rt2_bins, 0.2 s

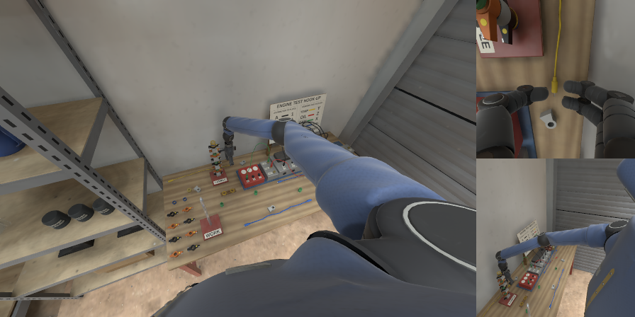R 922 -235 44, 0 0 -100, 100 -8 0, 22, tips 0 -23 159, 15 22 161, -15 22 161. Base. Camera 133 -32 1011, 62 -21 -75, -33 -94 0

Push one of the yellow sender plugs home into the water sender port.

0 126 129 110 128 128 128 218 128 128 128 128 128 128 128 128 128 128 128 128
